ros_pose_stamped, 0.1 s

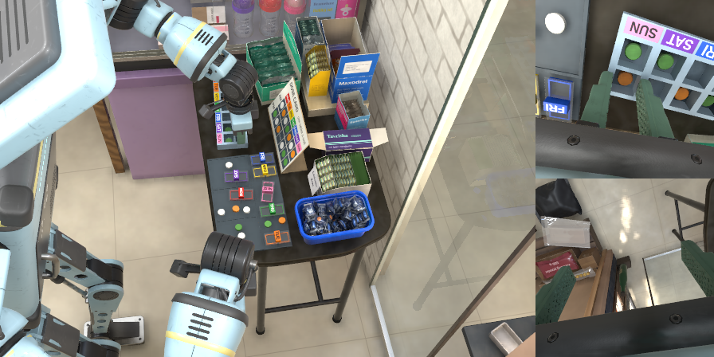R 400 -164 949, 0 0 -100, 0 100 0, 110. L 435 371 736, 0 0 -100, -9 100 0, 26. Base. Camera 415 -580 2066, 5 52 -85, 100 -6 2
right_pose: {position: {x: 0.3999, y: -0.1639, z: 0.9494}, orientation: {x: 0.000, y: 1.000, z: 0.000, w: 0.000}}
right_gripper: {position: 0.1100}
left_pose: {position: {x: 0.4345, y: 0.3710, z: 0.7357}, orientation: {x: -0.047, y: 0.999, z: -0.001, w: 0.001}}
left_gripper: {position: 0.0261}
base: {forward: 0.0000, left: 0.0000, turn_left: 0.000}

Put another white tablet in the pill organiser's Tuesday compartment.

right_pose: {position: {x: 0.3998, y: -0.1639, z: 0.9494}, orientation: {x: 0.000, y: 1.000, z: 0.000, w: 0.000}}
left_pose: {position: {x: 0.4345, y: 0.3710, z: 0.7407}, orientation: {x: -0.047, y: 0.999, z: -0.001, w: 0.001}}
base: {forward: -0.0001, left: 0.0001, turn_left: 0.000}
